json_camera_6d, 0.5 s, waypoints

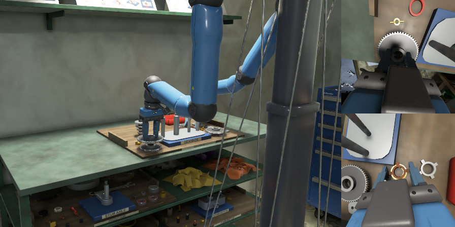R 109 66 1743, -39 87 -29, -78 -15 61, 57. L -87 93 1436, -7 95 30, 82 -12 56, 42. Base. Camera 483, 1 -98 -22
{"right": {"position": [0.109, 0.066, 1.743], "rotation": [-0.490, -0.468, -0.736, -0.778, -0.147, 0.611], "gripper": 0.057}, "left": {"position": [-0.087, 0.093, 1.436], "rotation": [-0.568, -0.284, 0.772, 0.820, -0.118, 0.560], "gripper": 0.042}, "base": [0.000, 0.000, 0.000]}

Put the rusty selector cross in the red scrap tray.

{"right": {"position": [0.109, 0.067, 1.739], "rotation": [-0.495, -0.471, -0.730, -0.772, -0.148, 0.618], "gripper": 0.047}, "left": {"position": [-0.087, 0.090, 1.436], "rotation": [-0.566, -0.286, 0.773, 0.822, -0.118, 0.558], "gripper": 0.032}, "base": [0.000, 0.000, 0.001]}
